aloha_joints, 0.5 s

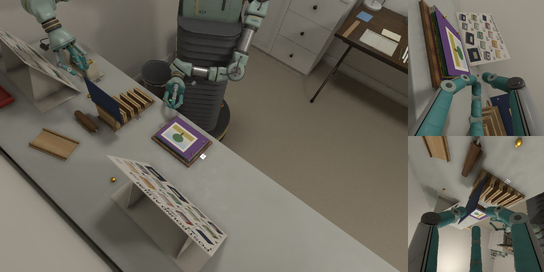R joints 78 78 -65 75 -97 99 5, 502 -510 240, 35 47 -81, -79 61 1, 40, tips 0 -28 146, 24 14 146, -24 14 146. L joints 41 -6 -92 88 98 111 61, 511 -149 83, 100 -6 -6, 6 14 99, 8, tips 0 21 147, 7 -3 146, -7 -3 146. Torso joints 362. Base. Camera 1270 -103 968, -56 9 -82, -2 99 12
[0.710, -0.111, -1.607, 1.530, 1.709, 1.936, 1.056, 0.06, 0.000, 0.021, 0.147, 0.007, -0.003, 0.146, -0.007, -0.003, 0.146, 1.368, 1.354, -1.131, 1.303, -1.689, 1.723, 0.084, 0.28, 0.000, -0.028, 0.146, 0.024, 0.014, 0.146, -0.024, 0.014, 0.146, 0.362, 0.000, 0.000, 0.000]

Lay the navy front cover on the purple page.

[0.836, -0.085, -1.633, 1.470, 1.572, 1.819, 1.422, 0.05, 0.000, 0.021, 0.147, 0.005, -0.003, 0.145, -0.006, -0.003, 0.145, 1.369, 1.355, -1.131, 1.304, -1.690, 1.724, 0.084, 0.28, 0.000, -0.029, 0.146, 0.024, 0.014, 0.146, -0.023, 0.014, 0.146, 0.361, 0.000, 0.000, 0.000]
